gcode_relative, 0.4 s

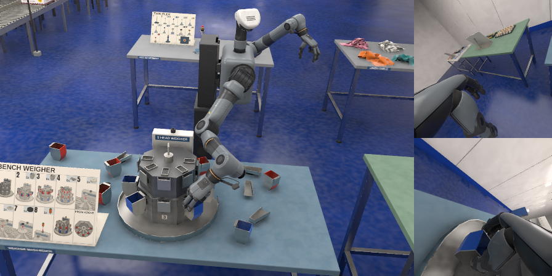R -107 -754 848, -26 26 -93, -71 -70 0, 48, tips 17 14 124, 26 78 125, 6 78 125, -14 43 56. L 469 281 1155, 1 1 -100, -86 51 0, 69, tips 17 -4 124, 27 -89 125, 6 -89 125, -13 -40 67. Base. Camera -38 -1946 1865, -2 86 -51, 100 6 5

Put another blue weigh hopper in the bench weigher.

T1 G91 G1 X6.3 Y-4.8 Z26.3 A0.0 B0.0 C0.0 S54.3
T1 M100 (thumb) 0.7 -4.4 0.1
T1 M100 (index) 0.1 4.8 0.0
T1 M100 (middle) 0.0 5.6 0.3
T2 G91 G1 X0.0 Y0.0 Z0.0 A0.0 B0.0 C0.0 S69.4
